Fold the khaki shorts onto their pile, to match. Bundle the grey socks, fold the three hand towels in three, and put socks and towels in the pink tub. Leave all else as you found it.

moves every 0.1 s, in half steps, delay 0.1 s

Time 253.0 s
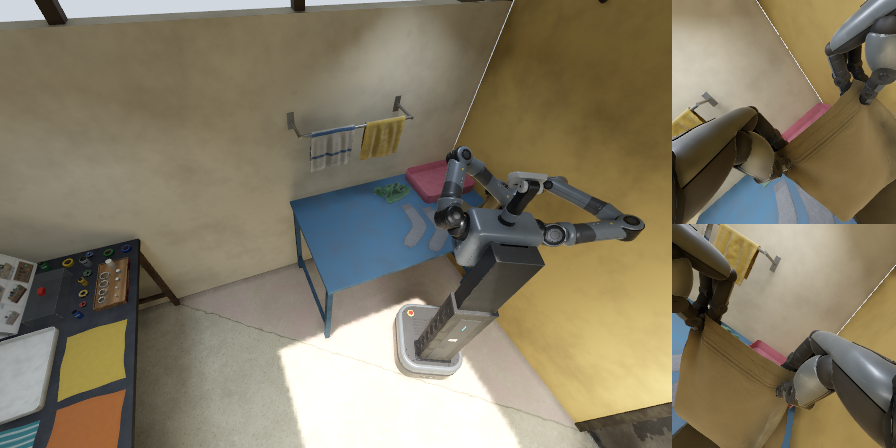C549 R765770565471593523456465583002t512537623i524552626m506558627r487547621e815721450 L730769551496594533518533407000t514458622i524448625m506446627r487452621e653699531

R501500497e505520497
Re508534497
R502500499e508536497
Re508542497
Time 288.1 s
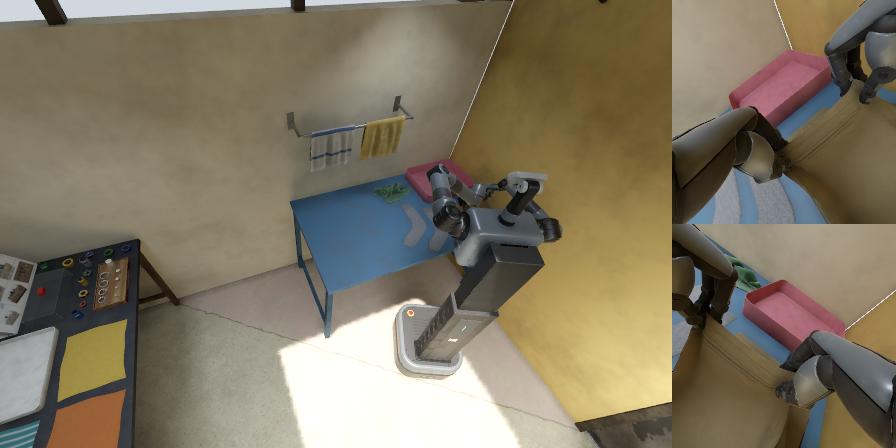C549 R757825598491599486451508587002t512537623i524552625m506557627r487547621e792779498 L724825585516599495520491402000t514458622i524448625m506446627r487452621e642734541

hold
R506496501 L494500499
hold
Re504502502 Le497496499
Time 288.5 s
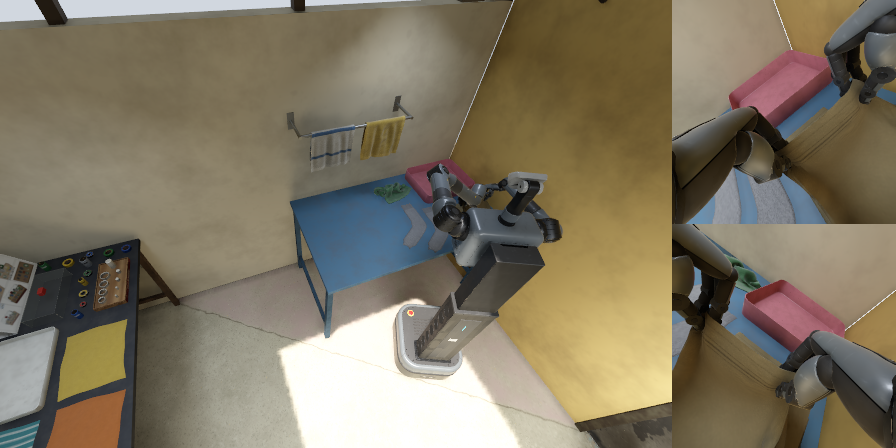C549 R757825598491599486451508587002t512537623i524552625m506557627r487547621e792779497 L724825585516599495520492402000t514458622i524448625m506446627r487452621e642734541

Re507508503 Le497500499
Re507514503 L494498499e493504500
Re507516503 Le490508499
Re507520503 Le490510499
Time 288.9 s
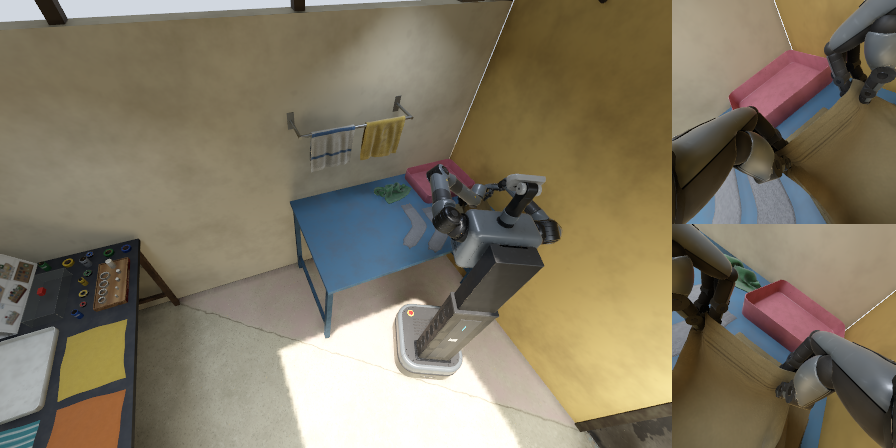C549 R757825598491599486451508587002t512537623i524552625m506557627r487547621e793782498 L724825585516599495520492402000t514458622i524448625m506446627r487452621e642734541

Re508522505 Le492512498
R504494499e508524505 Le489514498
Re506524506 L494498499e489514498
Re506522506 Le491514497
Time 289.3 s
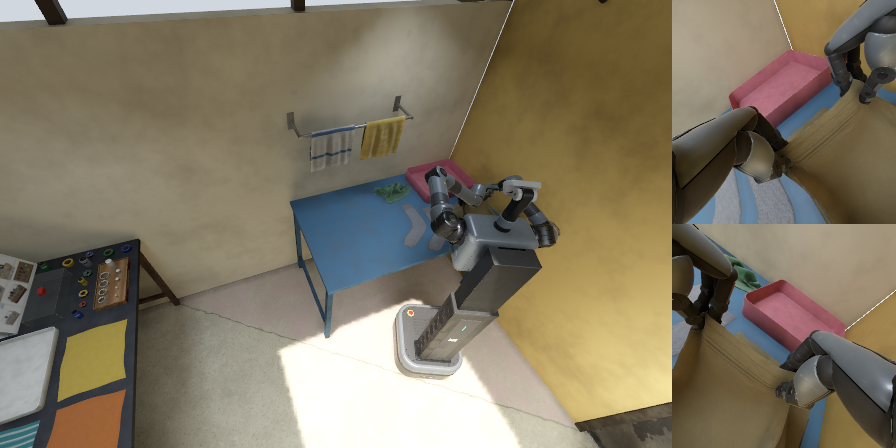C549 R757825598491599486451508587002t512537623i524552625m506557627r487547621e794787498 L724825585516599495520492402000t514458622i524448625m506446627r487452621e640738541

Re507522507 Le491514497
Re507524507 Le491516497
Re507524507 Le491516497
R504496499e505524508 Le492516495
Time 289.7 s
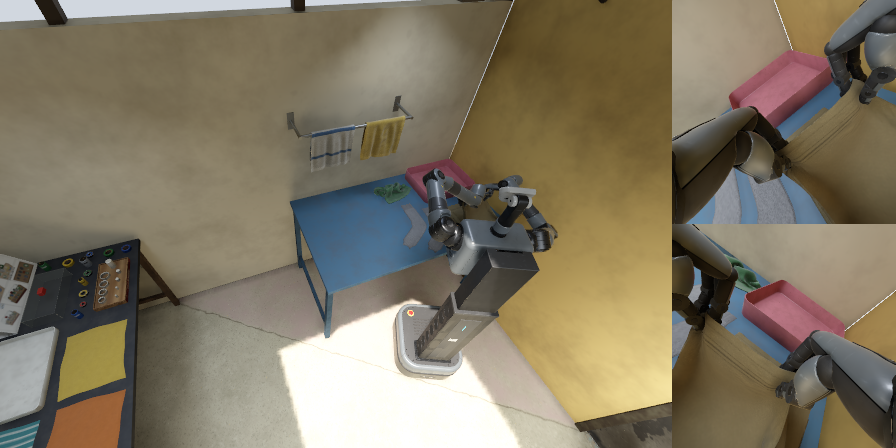C549 R757825598491599486451508587002t512537623i524552625m506557627r487547621e795793500 L723825585516599495520492402000t514458622i524448625m506446627r487452621e638741540

Re504522507 Le492516495
Re503516505 L496500498e493512497
Re503510505 Le495510496
R506498498
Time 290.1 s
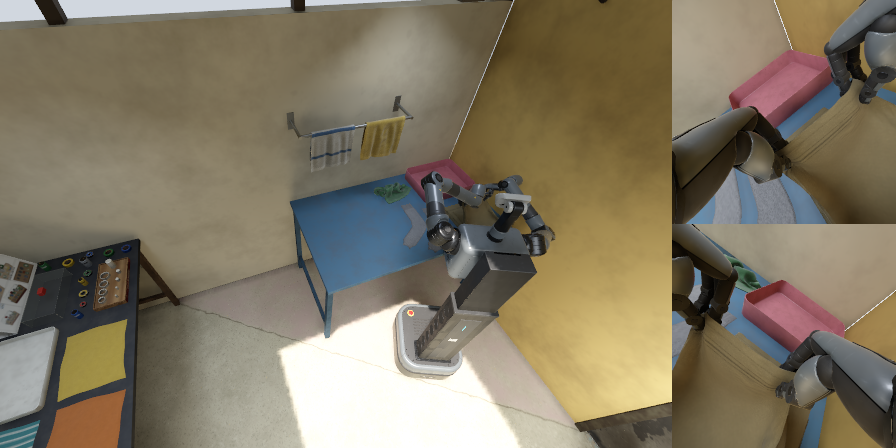C549 R757825599491599486451508587002t512537623i524552625m506557627r487547621e796798501 L724825585516599495520492402000t514458622i524448625m506446627r487452621e637745539

R506500498e501506502 L494500499e496504498
hold
hold
hold
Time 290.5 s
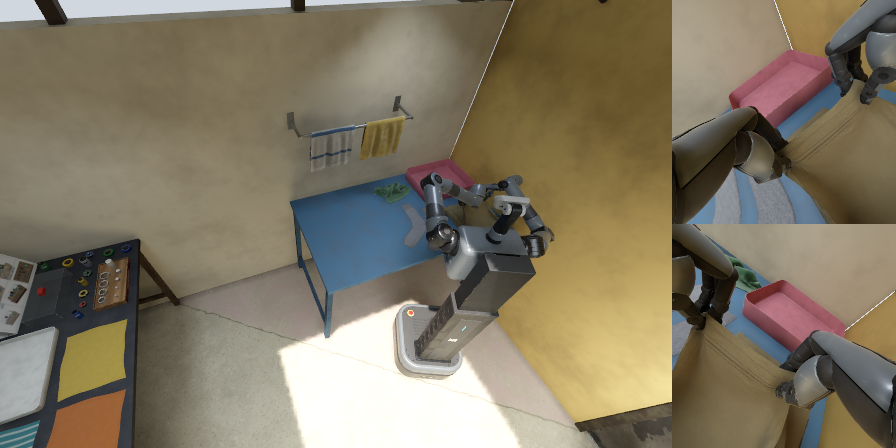C549 R757825598491599486451508587002t512537623i524552625m506557627r487547621e796799501 L723825585516599495520492402000t514458622i524448625m506446627r487452621e637746539

hold
R503504505499500498500 L493508504
R502512513 L490516511498500501500
R500520522499500498500 L489524519
R499526527498500497500 L486528526496500501500
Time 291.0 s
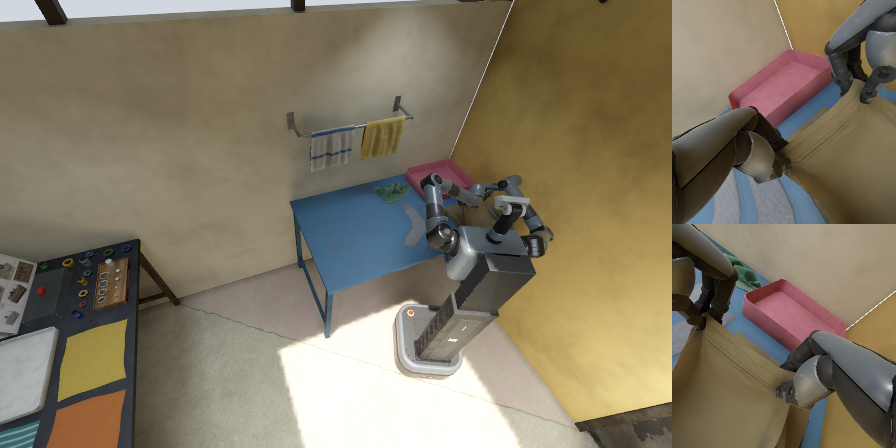C549 R757826600491599485451508587002t512537623i524552625m506557627r487547621e795799503 L723826586516599495520491402000t514458622i524448625m506446627r487452621e637747539

R497528528496500498500 L486532526
R497528528 L484532527497500499500
R499530527498500497500 L483532525497500499500
R499530527498502497500 L485532524497500499500
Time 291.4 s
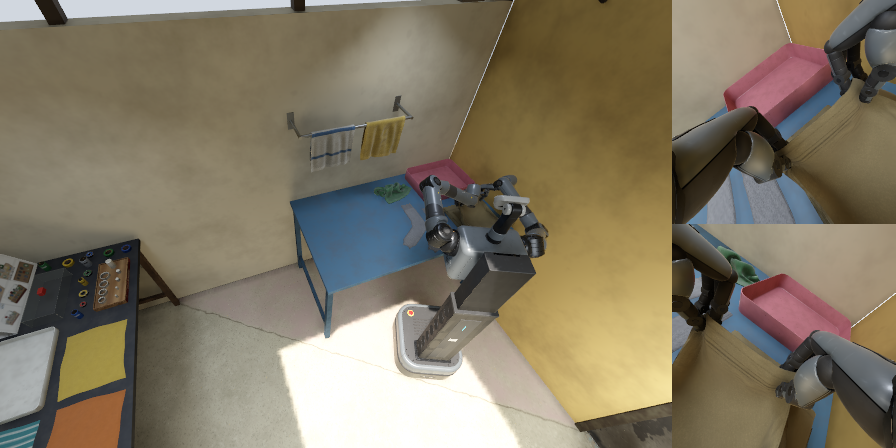C549 R755832605492598483451511586002t512537623i524552625m506557627r487547621e790800508 L721832592517598492520489403000t514458622i524448625m506446627r487452621e637752540

R500530526498502497500 L485534524
R500530526498500497500 L484534527498500501500
R499530527 L483534525496500501500
R499530527499500498500 L485534524e506516501
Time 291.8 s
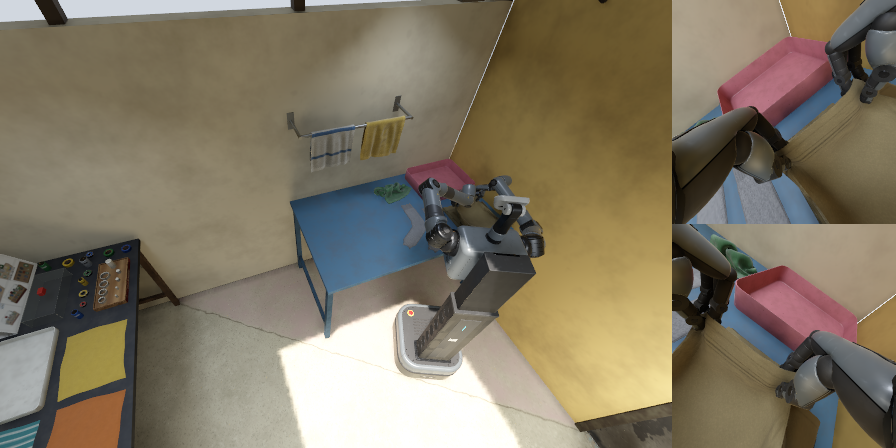C549 R753839611493598481451513586002t513537623i524552625m506557627r487547621e785799513 L719839597517598491520487403000t514458622i524448625m506446627r487452621e638757541

R499532524 L485534524
R499532524 L484534523
R499532524 L484536523
R500530522 L485534521
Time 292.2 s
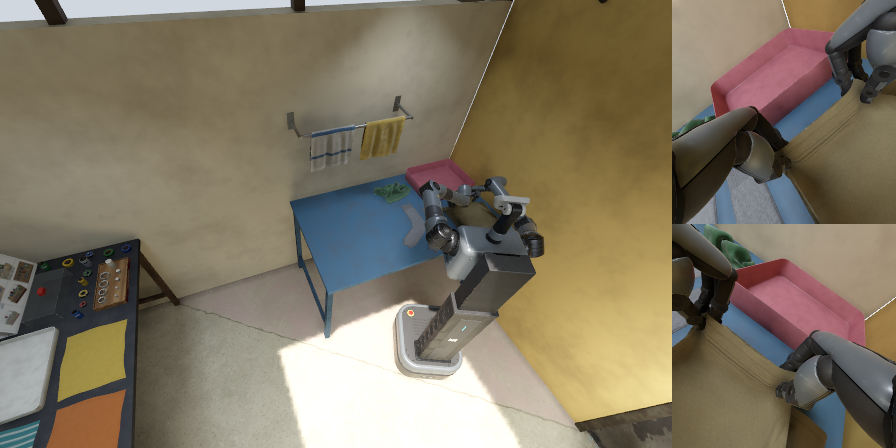C549 R751846616493598480451514586002t513537623i524552625m506557627r487547621e778798518 L717846603518598489519486403000t514458622i524448625m506446627r487452621e639761541

R500524519 L488528518
R504518514 L489520512
R505508508 L492512505
R507502503
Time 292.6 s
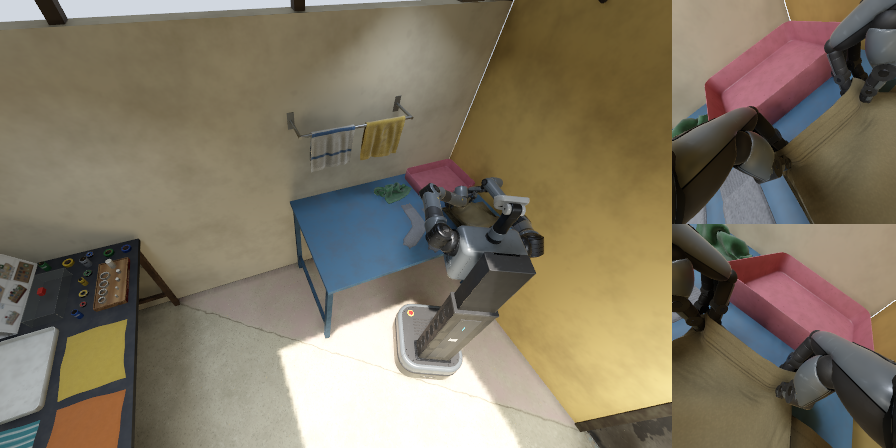C549 R750852620493598480451514586002t513537623i524552625m506557627r487547621e772797521 L716852607518598489519486403000t514458622i524448625m506446627r487452621e641766541

R507500500 L493502500
hold
L493502500
R508506502504500499500 L493510500504500502500
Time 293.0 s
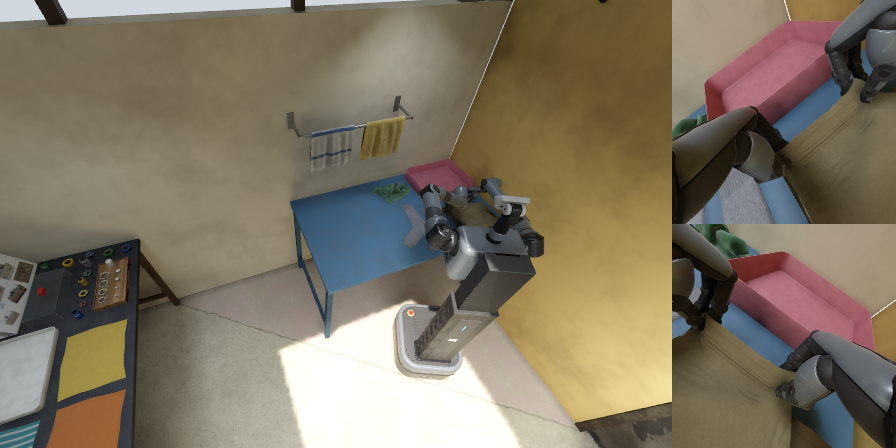C549 R749852620493598480451514586002t513537623i524552625m506557627r487547621e771797521 L716852607518598489519486403000t514458622i524448625m506446627r487452621e641766541

R507514503507500500500 L493516500507500503500
L493512500
R508502502503500501500
hold
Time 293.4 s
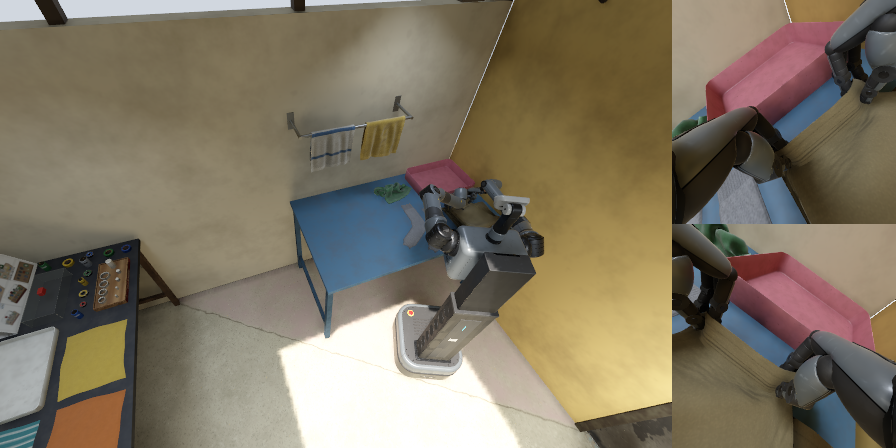C549 R749854621493598483451511586002t513537623i524552625m506557627r487547621e772799520 L716854607517598493520489403000t514458622i524448625m506446627r487452621e641767541

hold
R508500505t509536482i498476488m500486492r500503500 L492504503501500502500t508470484i498523489m500514492r500497500
R506500506502500499500t506515494i500497498m500500497r499511501 L492504505502500503500t505491496i500505497m500499496r499492500
R504500507504500499500t504489500i502518501m500516499r498523502 L492504505502500503500t503516501i502483500m500481499r498473502
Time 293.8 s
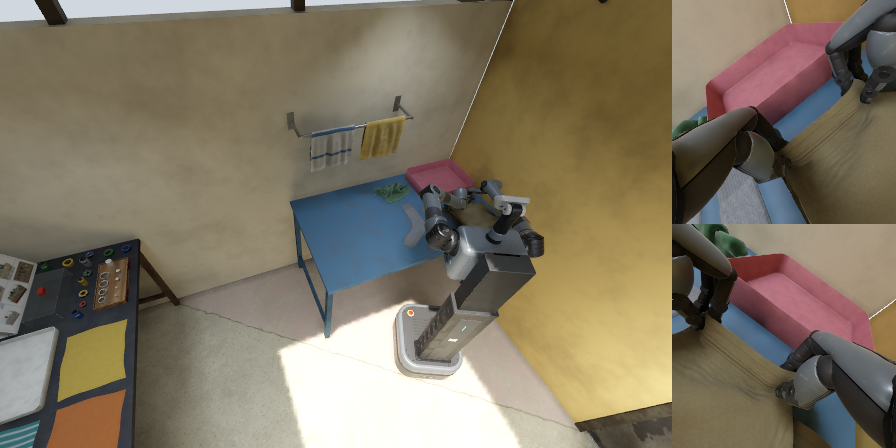C549 R749854621492598484451510587002t513537623i524552626m506557627r487548621e772799520 L716854608517598493519490402000t514458622i524448625m506446627r487452621e641768541

R504500507t504479501i502524499m500520499r498522500 L492502505504500502500t503526502i502477500m500479498r498473500
R502500506504500502500t502475500i502523497m500517498 L496500505t502530502i502478499m500482498
R497498507504500502500t501484500i501513498m500508499r499509498 L498500504503500501500t501524500i501486499m500490499
R498500504503500501500t500495500i500504500r499507499 L498500504504500502500t501516499i501495499m500496500
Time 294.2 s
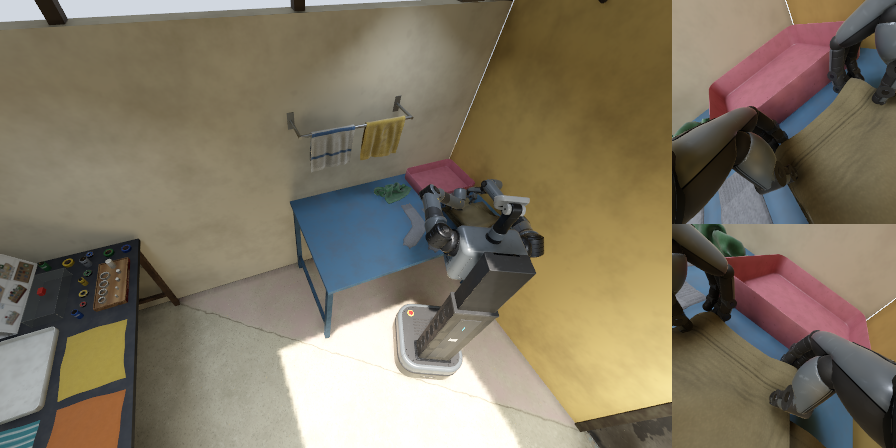C549 R750854623492599486451508587039t517520624i526574625m506576625r485571622e772799521 L714855609515599495520492402035t517479623i526427625m506426625r485425622e641768541

R496500505503500501500i500499500m500499500 L499500506504500502500
R498500504504500502500i500498500m500499500 L499500506503500501500
R499498506504500502500t500501500i500499500 L501500504503500501500t500501500
R501500504503500501500 L499498506504500502500t499498500
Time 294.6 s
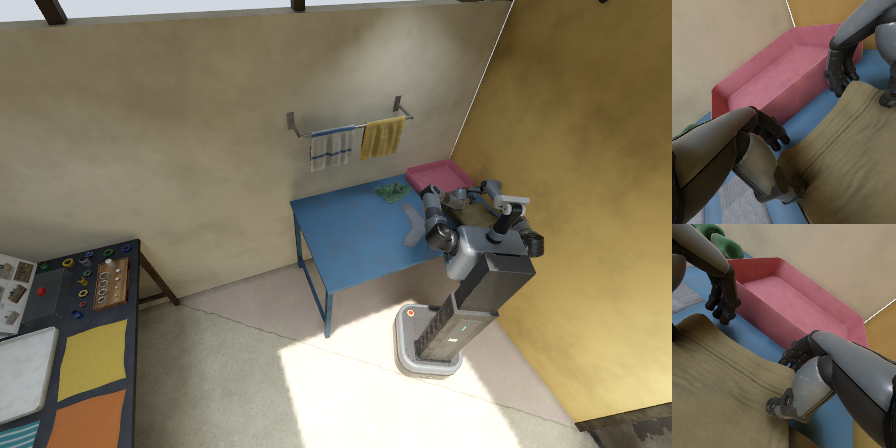C549 R749854624490599489451505587047t517515624i526578624m506578624r485578621e771799521 L714855610514599498520495402054t518493623i526422624m506422625r485423621e642768541

R499500506503500501500 L499498506t499494501
R499500506503500501500 L499500506503500501500t499492501e507494500
R494498506504500502500 L496500505503500501500t500493501e503496501
R494498506504500502500 L496500505506500501500t500495500
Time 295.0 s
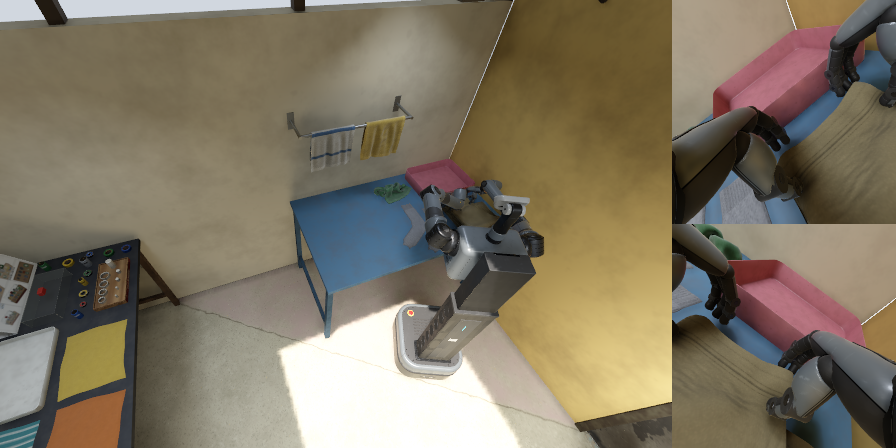C549 R749854625490599491451503587046t517515624i526578625m506578624r485578621e771799521 L713855612513599500520497402050t517489623i526422624m506422625r485423621e643768541

R498500504503500501500 L496502505
R499500503
hold
hold
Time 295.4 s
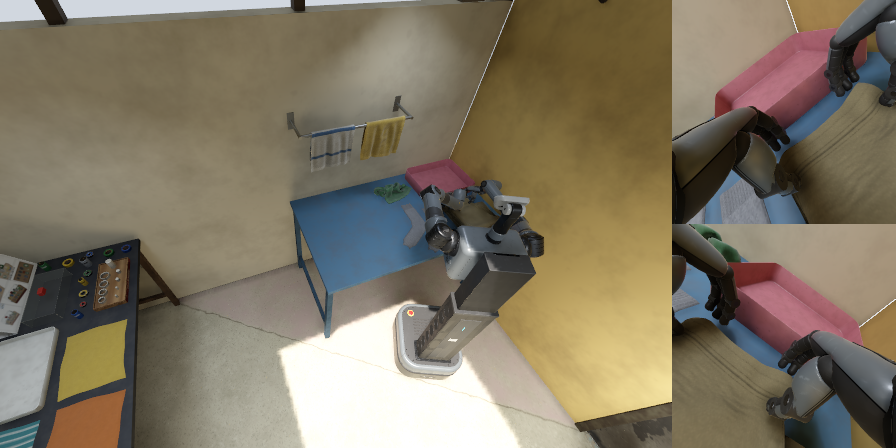C549 R748854626489599493451501587046t517515624i526578625m506578624r485578621e770799521 L713855613512599502520500402046t517485623i526422624m506422625r485423621e642768541

hold
R497478502t500501500r500496500 L499476503m500501499r500504500
R496454505t500508499i500496500m500498500r501494500 L499452506t500492499i500504500m500503499r500505500
R499438506t500502500i500498500r500498500 L498440504500502500500t500498500i500502500m500502500r500502500e488460500
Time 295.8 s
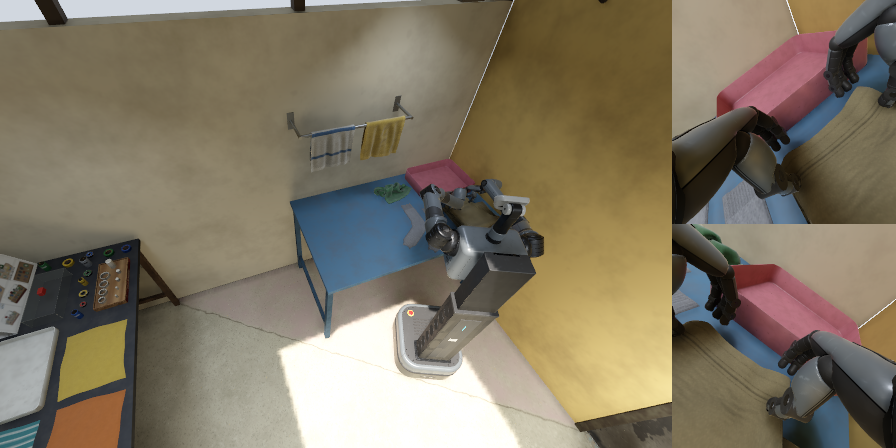C549 R748851627489599493451501587046t517516624i526578625m506578624r485576621e770798521 L713851613512599502520500402045t517484623i526422624m506423624r485424621e642767541

R498438501502498499500t500506500i500496500m500498500r500497500 L497440502501506502500t500494500i500503500m500502500r500503500e487456499
R496452493503494498500t501514498i499492499m500495499r500497500 L496456501502516503500t501486498i499508499m500505499r500503500
R494472483502492496500t500499500i500500501m500499500r500501500 L492476495501526504500t500501500i500500501m500501500r500498500
R491478472502492496500i500502500r500503500 L488482493501530504500
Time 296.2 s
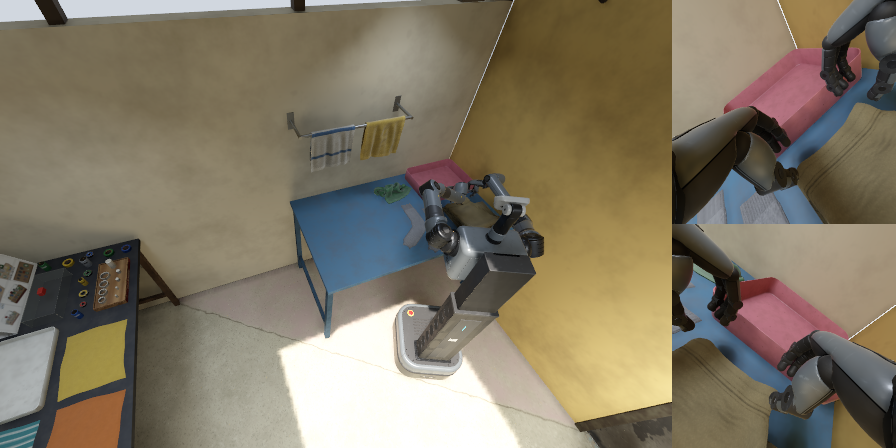C549 R747840626490599494448500586029t518527623i526571624m506573624r485572621e773796521 L712841613511599502511501401029t517473622i526429624m506427624r485428621e639759541

R487482458501492497500 L481486489501530504500t499509501i500496500m500498501
R482484447501490497500 L476486485499530503500r500499500
R480486439502490496500e543518460 L474486481499530503500
R475486433502490496500 L471490481501530504500
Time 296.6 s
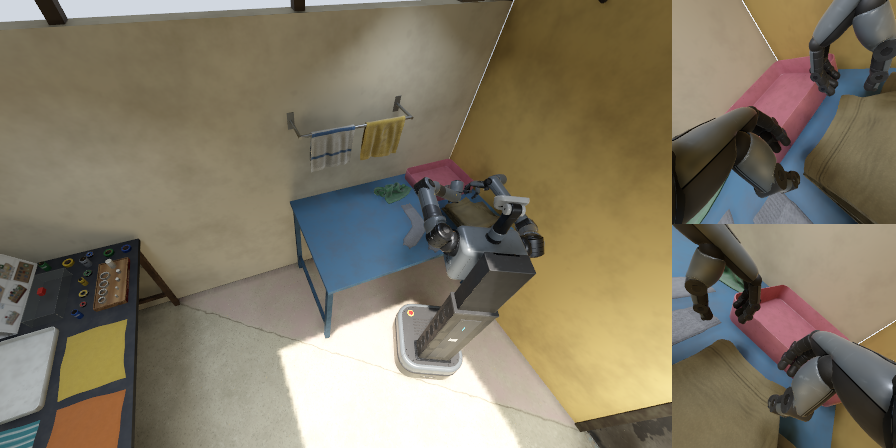C549 R744836617493600495443500582039t517519623i526575624m506575624r485575621e781800515 L707838611508600500488501401039t517481623i526425624m506425625r485425621e630755541

R473488429502490496500 L470492479502530503500
R471492426501492497500 L469494477501530504500e459478488
R467492424502492499500 L467494479501530504500e465474487
R464494423501490497500 L470494479501530504500
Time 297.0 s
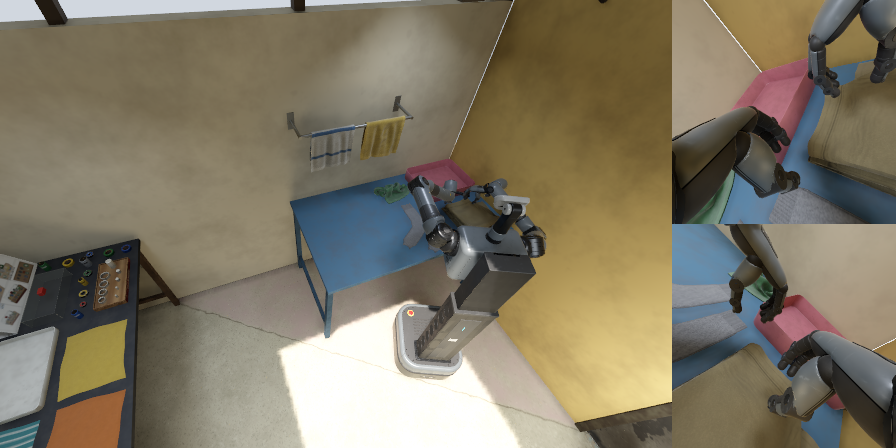C549 R738834601496600497438500578039t517519623i526575624m506575624r485575621e790804505 L701836606504600499466501406039t517482623i526425624m506425625r485425621e621751539

R463496424501490497500 L470494479501530504500
R461496430502490496500 L474496481501528504500
R461498432502490496500 L475498483501528504500
R458500439501490497500 L480498484499528503500
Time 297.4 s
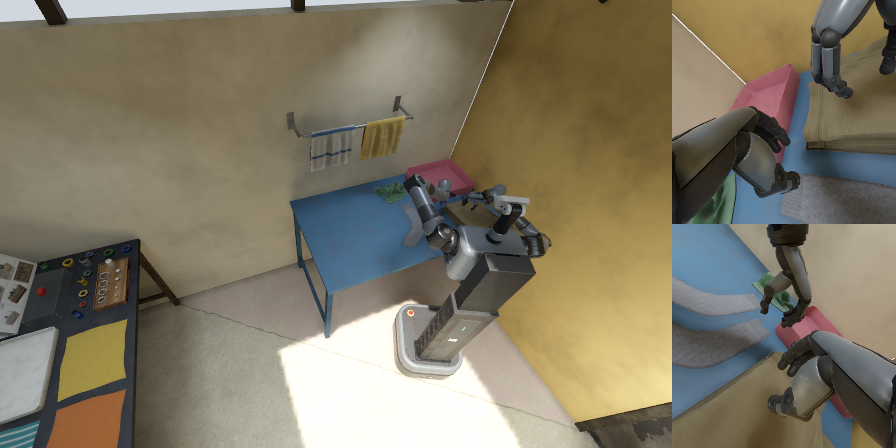C549 R730832584499600500432500573039t517519623i526575624m506575624r485575621e795808496 L694835602501600500445500416040t517482623i526425624m506425625r485425621e614747536

R456502443499492498500 L484500487499528503500
R453504447499492498500 L486502490501526502500
R449506447500490500500 L488506489500524500500e504480495
R443510449500492500500 L488510489500522500500e507480496
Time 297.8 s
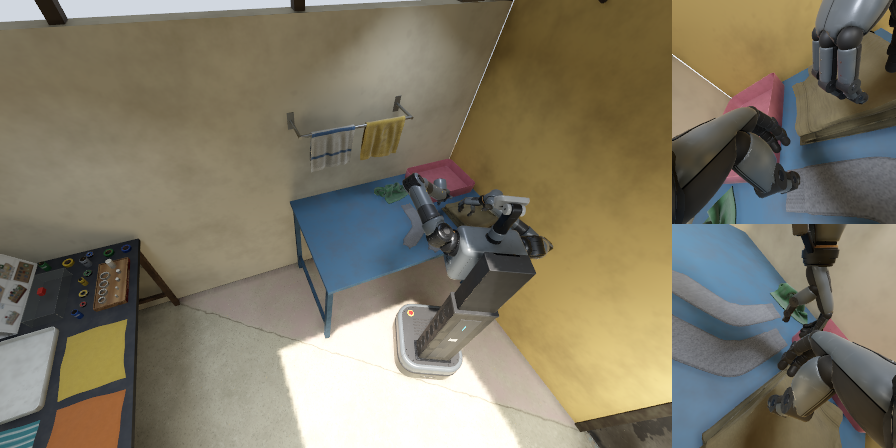C549 R721833572501600500427500569039t517519623i526575624m506575624r485575621e796810492 L691835599499600500429500429040t517482623i526425624m506425625r485425621e612743534

R440516448498492501500 L491510489500522500500e499496498
R437518448498490501500 L491514489498524501500e488514500
R433520448500490500500 L489516490498524501500
R428524449500492500500 L489518490500524500500
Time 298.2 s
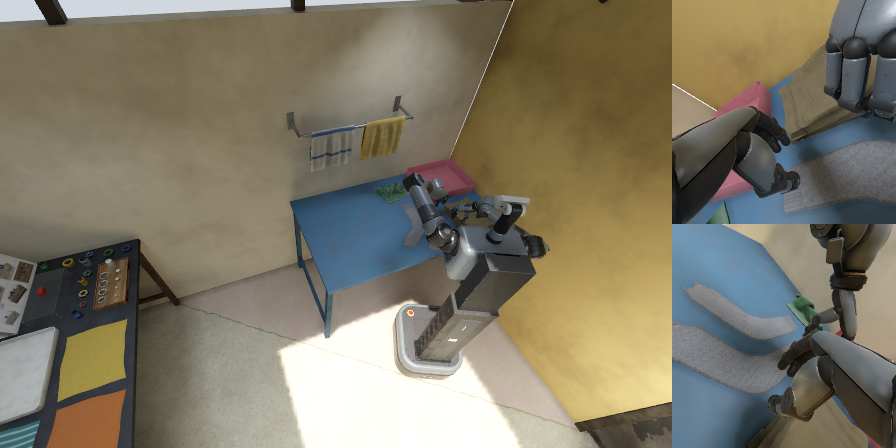C549 R707836560500600500423500564039t517519623i526575624m506575624r485575621e793814491 L689838596499600500418499443040t517482623i526425624m506425625r485425621e611742533

R425526446500492500500 L490518492500524500500
R423528448500492500500 L492520491500524500500
R422528450500492500500 L495522492500522500500
R436524460498492501500 L497518495500518500500
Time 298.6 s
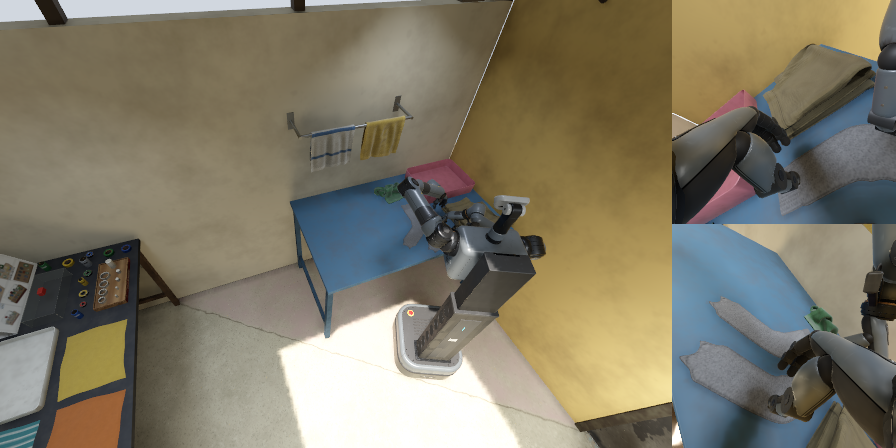C549 R691842548501600500419500559039t517519623i526575624m506575624r485575621e786819492 L687842594500600499409499458040t517482623i526425624m506425625r485425621e607750534

R453518471 L498514497500514500500
R476508485500498500500
hold
hold
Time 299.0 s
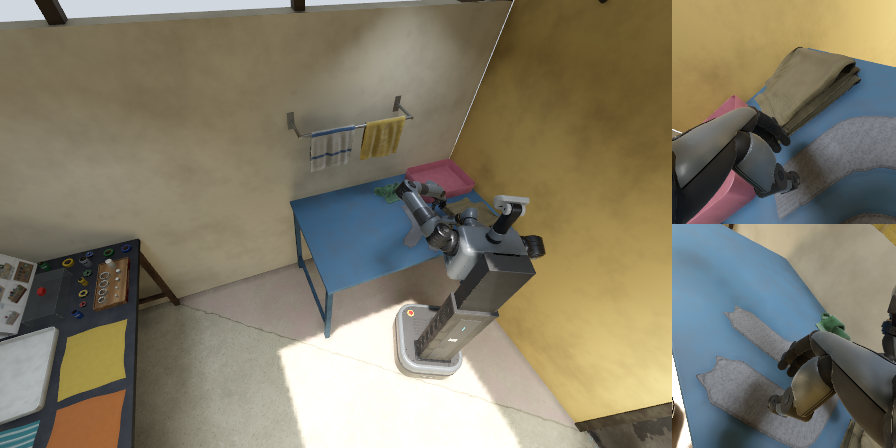C549 R682845543501600500417501556039t517519623i526575624m506575624r485575621e780823493 L686845594500600499406499466040t517482623i526425624m506425625r485425621e605755534

L502500499
R500502500 L500502500
R500510500 L500510500
R500520500 L500520500
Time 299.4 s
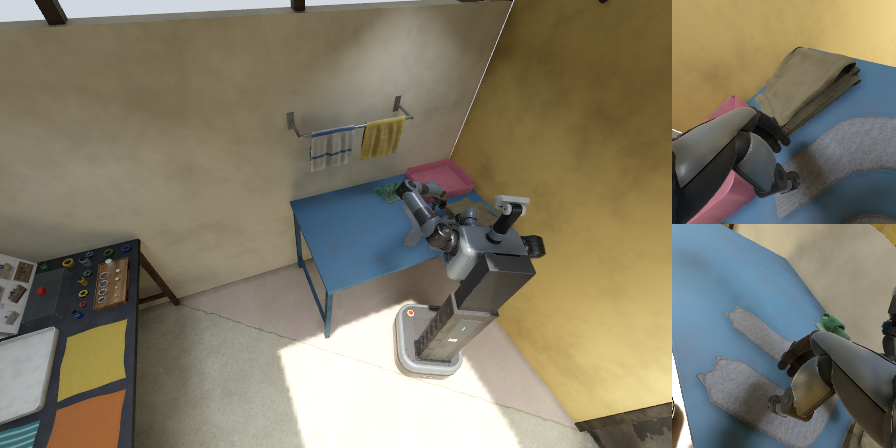C549 R682845543500600500417501556039t517519623i526575624m506575624r485575621e780823493 L686845594500600499406499466040t517482623i526425624m506425625r485425621e605755534

R502532499 L501532502
R500542500500502500500 L504540502e515518509
R500544500 L506544501e518518510
R500544500 L504544502
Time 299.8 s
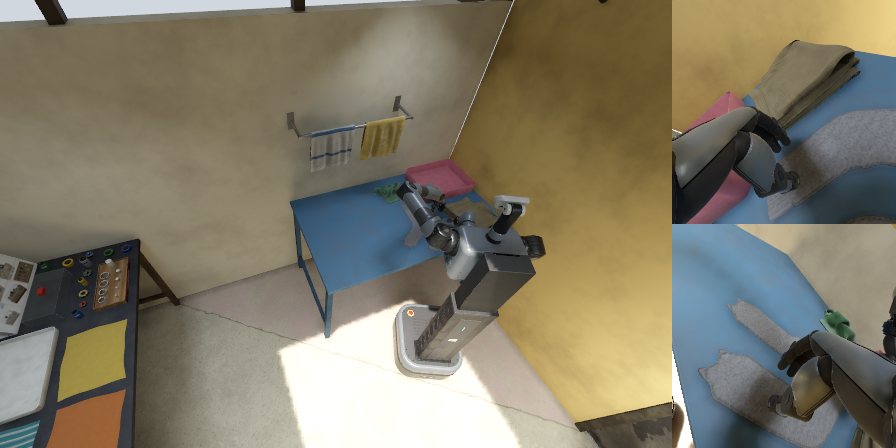C549 R682853543501600499418501557039t517519623i526575624m506575624r485575621e780824491 L687853594499600499406499466040t517482623i526425624m506425625r485425621e607759535

R500544500 L503546501
R500544500500502500500 L503544501
R499536498 L503534501
R501524497 L503524501
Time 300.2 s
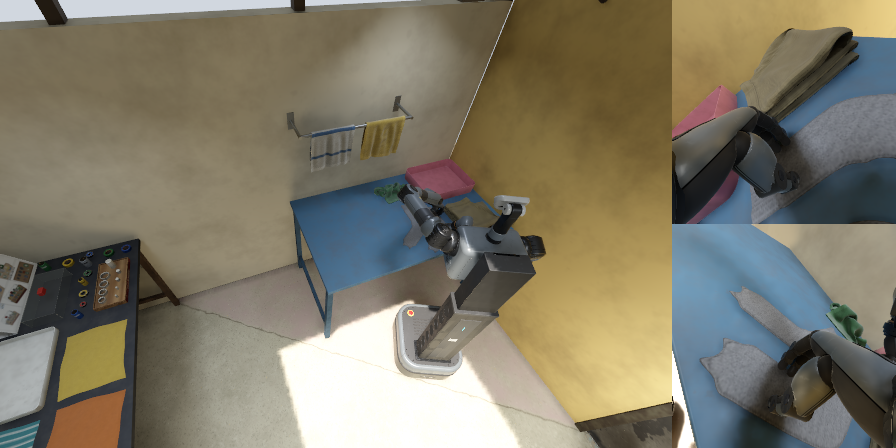C549 R682862543501600499418501557039t517519623i526575624m506575624r485575621e780826487 L688863594499600499406499466040t517482623i526425624m506425625r485425621e610765537

R502512499 L500512500
hold
Lm500499500
Ri500501501m500501501
hold
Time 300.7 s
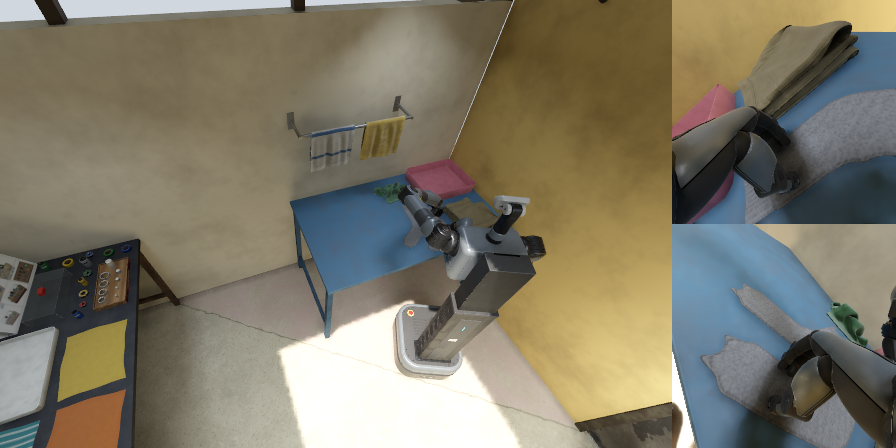C549 R682864543500600500418500558039t517519623i526574625m506574624r485575621e780827486 L688864594500600500406500466039t517482623i526425624m506425624r485425621e611767537

Rt499500501 Li500499501
Rt500502500i500498500m500498500r500497500 Lt500497501i500501501m500502501r500503500
Rt500505500i499494500m500495500r500495500 L500504500t500495500i500504500m500504500r500505500
R502506499t500505500 L500506500i499505500m500505500r500505500
Rt500505500i499494500m500495500r500495500 Lt500495500i499506500m500505500r500505500
R503506501t500504500i499494500m500495500r500495500 Lt500496500i500505500m500505500r500505500
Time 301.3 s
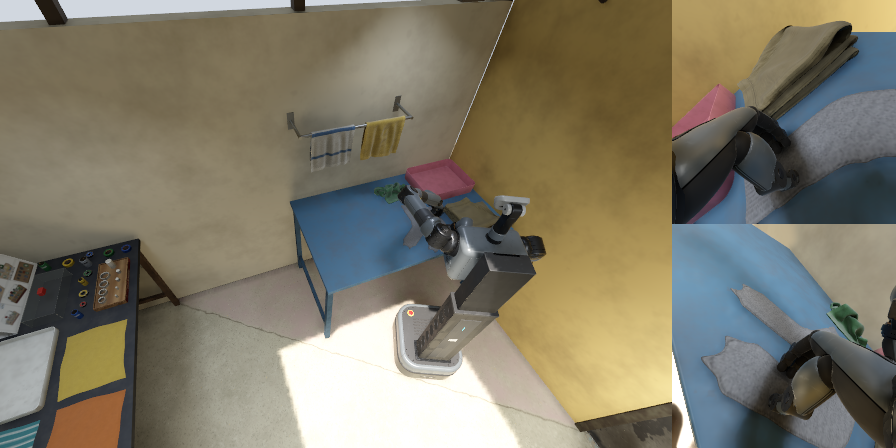C549 R682864543500600500418500558033t517522624i526571625m506571625r485571621e780827486 L688864594500600500406500466033t517478624i526428625m506428624r485429621e611767537

Rt500505500i499494500m500495500r500495500 Lt500496500i499506500m500505500r500505500
Ri499494500m500495500r500495500 Lt500495500i499506500m500505500r500505500
Rt500505500i499493500m500495500r500495500 Lt500495500i499506500m500505500r500505500
Rt500505500i499493500m500495500r500495500 Lt500495500i499506500m500505500r500505500
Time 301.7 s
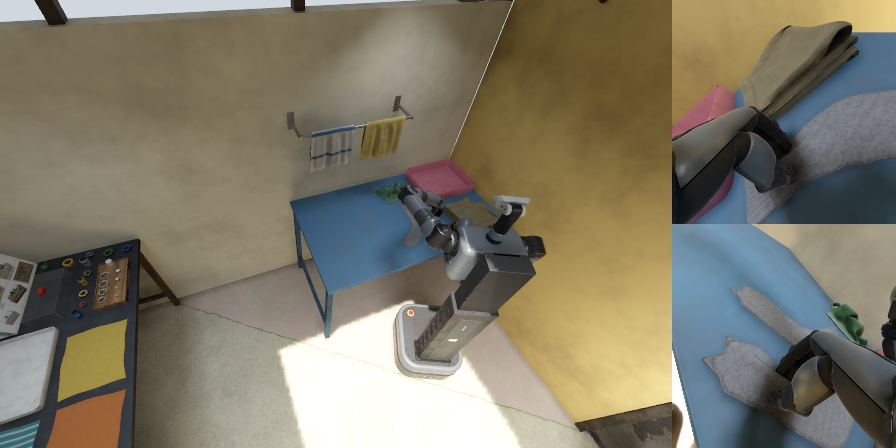C549 R682864543500600500418500558022t517526624i525565625m506565625r486565621e780827486 L688864594500600500406500466023t517474624i525434625m506434625r486435621e611767537

Rt500505500i499493500m500495500r500495500 Lt500495500i499507500m500505500r500505500
Rt500505500i499493499m500495500r500495500 Lt500495500i499507500m500505500r500505500
Rt500505500i499492499m500495500r500495500 Lt500495500i499507499m500505500r500505500
Rt500506500i499493500m500495500r500495500 Lt500494500i499507499m500505500r500506500
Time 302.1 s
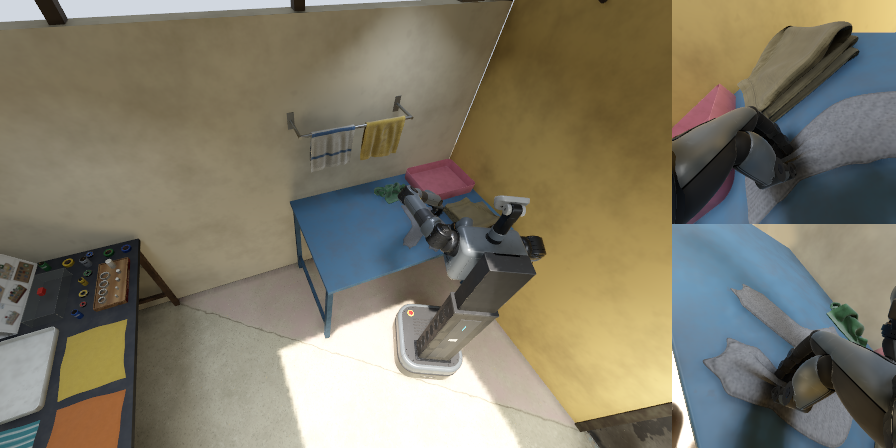C549 R682864543500600500418500558010t517532624i524557625m506559625r486559621e780827486 L688864594500600500406500466011t517469624i525441625m506441625r486441621e611767537

Rt500506500i499494500m500495500r500495500 Lt500494500i499507500m500505500r501506500
Rt500507500i500495499m500494500r500495500 Lt500493500m500505500r501506500
Rt500508499m500494499r500495500 Lt500492500i499506499m500506500r501506500
Rt500503499m500494499r500495500 Lt500497499m500506499
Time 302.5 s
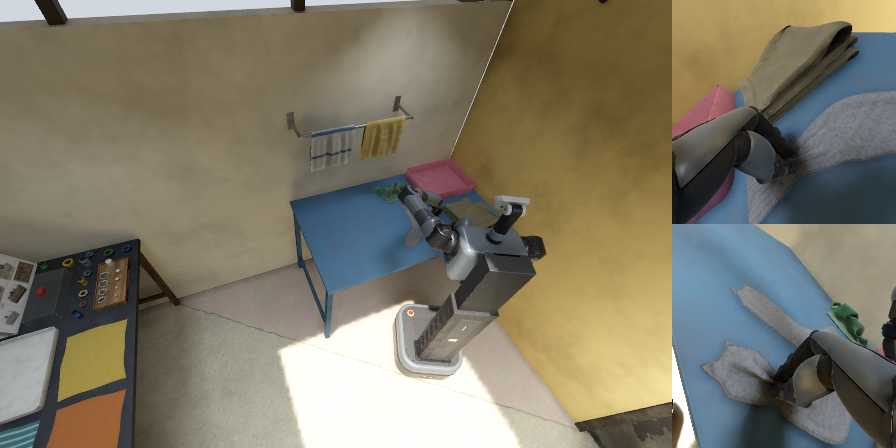C549 R682863543500600500418500558001t516535625i524551625m506554625r487553621e780827486 L688864594500600500406500466002t517465625i524447626m506445625r487448621e611767537

Rt501514496i499493497m500496498r500496500 Lt500493498i500504499m500502499
Rt503529489i499484493m500492496 Lt502477492i499512495m500506496
Rt506542479i498477488m500489493 Lt505463484i498520491m500510495
Rt507545475i498475486m500487492 Lt507454475i498526487m500514493
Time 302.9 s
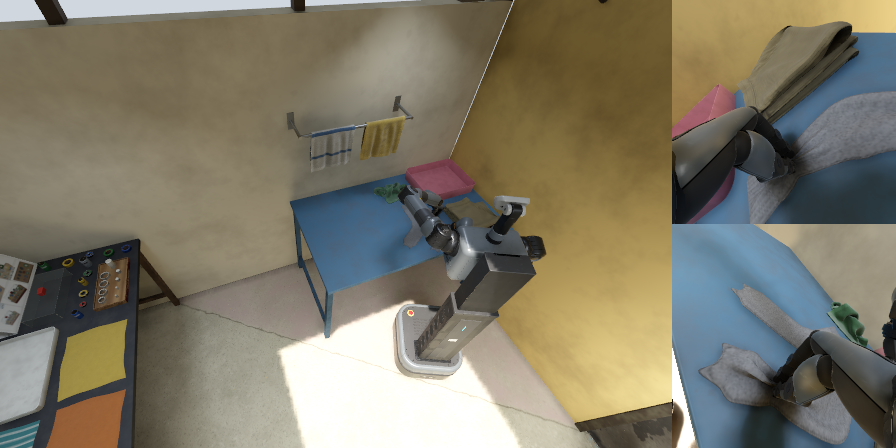C549 R682863543500600500418500558000t516535625i524549624m506551625r487549621e780827487 L688864594500600500406500466000t516464625i524449625m506448625r487452621e611767537

R501506502 L498508501i498527486
Ri498474486m500487493
hold
hold
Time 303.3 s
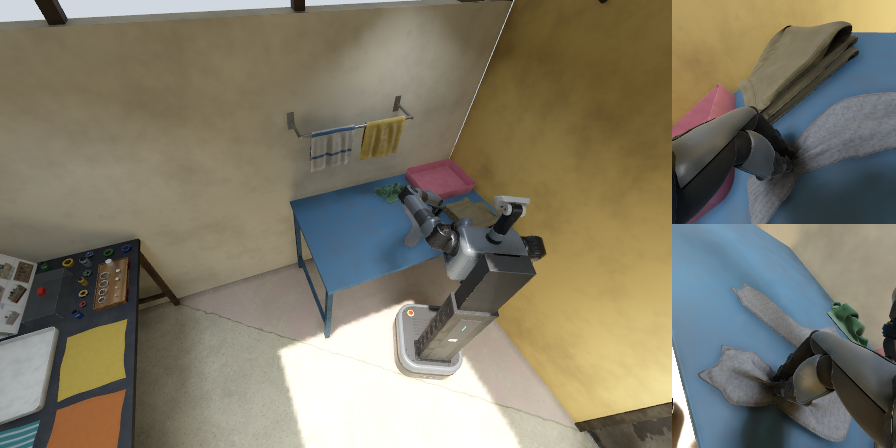C549 R682864543501600500418501557000t516537624i524550625m506552625r487548621e780827487 L688864594500600500406500466000t515462624i524449625m506448625r487452621e611767537

R498492501 L496494501
R496476501 L494478502
R489458502 L491462504m500514492e486474493
R485452503 L487452502e482466490
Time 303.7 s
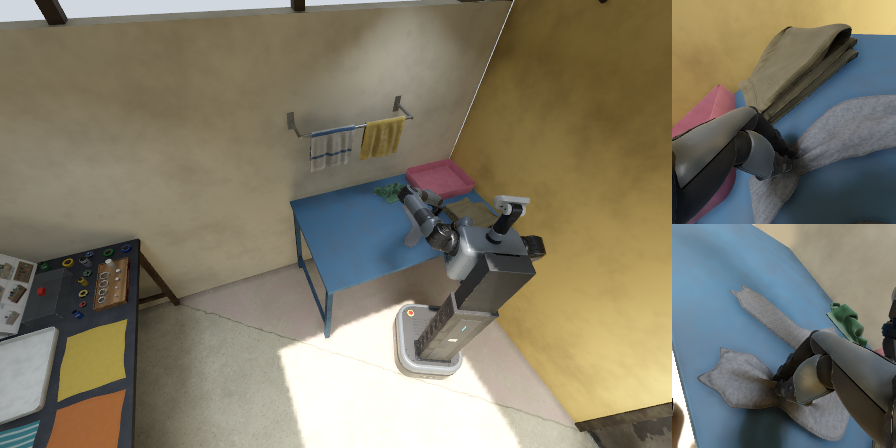C549 R682861543501600500418501558000t515538624i524551625m506552625r487548621e780827487 L687862594499600499406499466000t514461624i524449625m506447626r487452621e610765537

R481464500 L481462500
R477480501 L478478503500502500500
R472492504500502500500 L473492506
R467494507 L469494508
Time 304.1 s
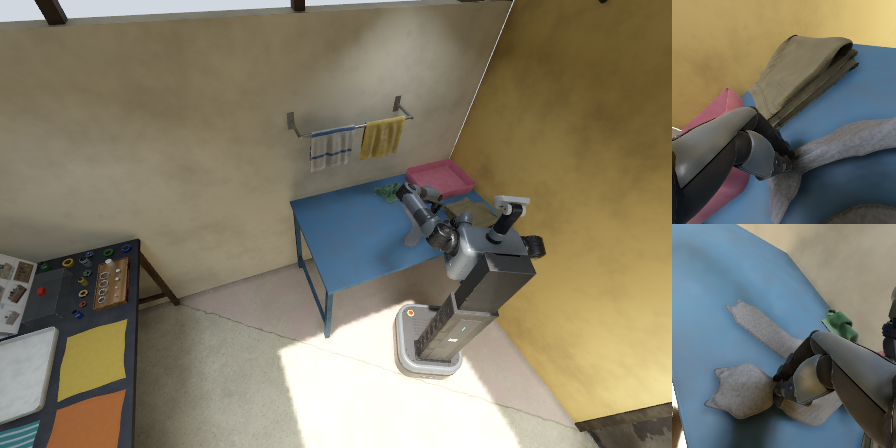C549 R678854543501600500418501558000t515538624i524551625m506552625r487548621e776826492 L683854595499600500406499466000t514461624i524449625m506447626r487452621e606761535

R462494508 L462494508
R458494508 L459494507500502500500
R452496507500502500500 L455496508
R446498509 L449498509e476500485
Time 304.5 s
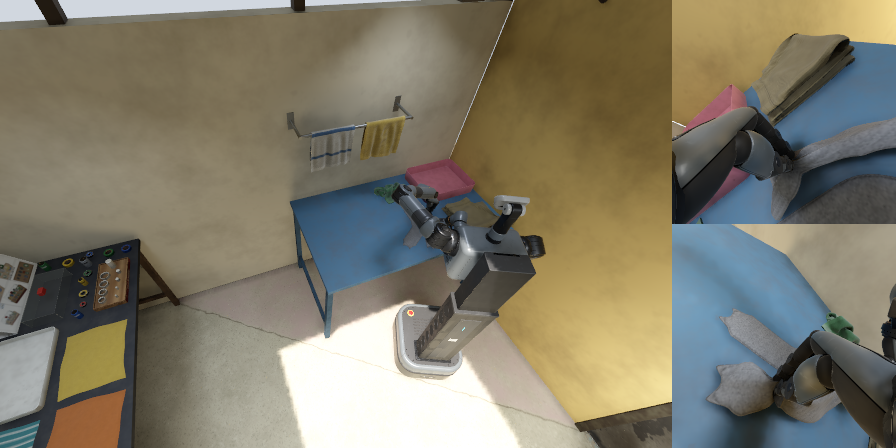C549 R669852545501600500419501558000t515538624i524551625m506552625r487548621e769827496 L676853596500600500406499467000t514461624i524449625m506447626r487452621e601762532

R443498511 L446498512500502500500
R438498514501502502500 L442496514
R432498513 L437498513
R431498511e447482532 L434498512
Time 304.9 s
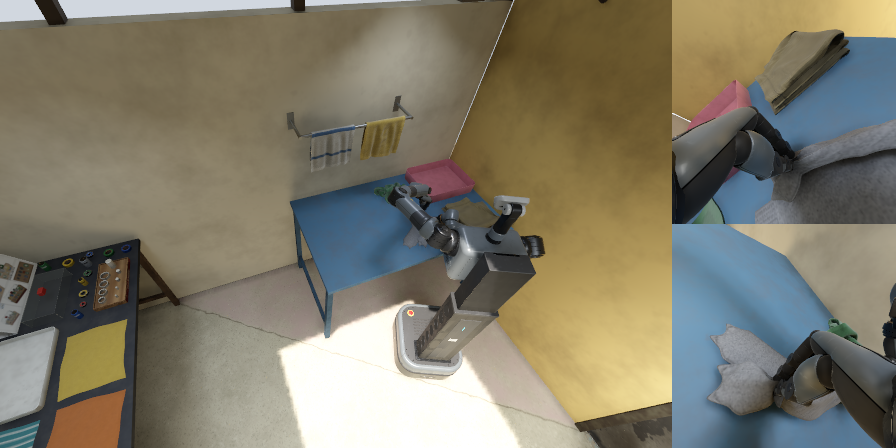C549 R657852548501600499420501559000t515538624i524551625m506552625r487548621e758827502 L664853599500600500405500468000t514461624i524449625m506447626r487452621e595764529

R440498510e463470538 L444500510500502500500
R458500508e471478529 L461500509
R480500506e483492511 L480500506
R497500502500502500500 L497500502
